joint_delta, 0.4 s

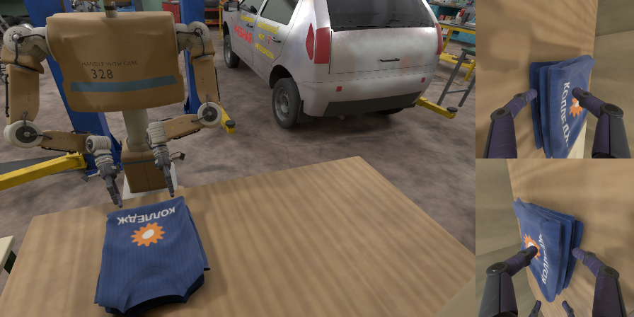R joints 36 16 -127 98 80 -60 -138, 335 -84 880, 77 21 -60, -61 -4 -79, 57, tips 0 -36 146, 0 37 146. L joints 37 7 -99 94 -68 -107 -9, 325 106 880, 79 12 -60, 60 4 80, 57, tips 0 37 146, 0 -37 147. Torso joints 637. Base. Camera 1093 138 1574, -78 23 -59, 27 96 2

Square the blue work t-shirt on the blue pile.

R479515548557512477426500t500500500i500500500 L452526586554498489413499t500500500i500501500 T501 B500500500
